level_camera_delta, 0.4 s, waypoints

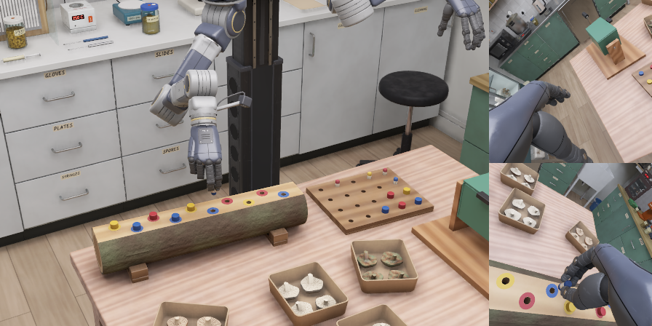R -78 870 1386, 0 100 0, 10 0 -99, 4, tips 15 38 125, 24 57 126, 7 57 125, -10 42 58, -22 41 53. L 581 679 1829, 0 100 0, -47 0 88, 96, tips 15 12 123, 21 -106 124, 4 -106 125, -13 -107 122, -28 -104 102. Base. Camera 1915, 0 51 86, 100 1 0

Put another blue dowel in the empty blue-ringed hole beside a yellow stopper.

R495502497500500500496t501507498i499496499m500497499r500499501l501499501 L501500501500500500500 B500501500
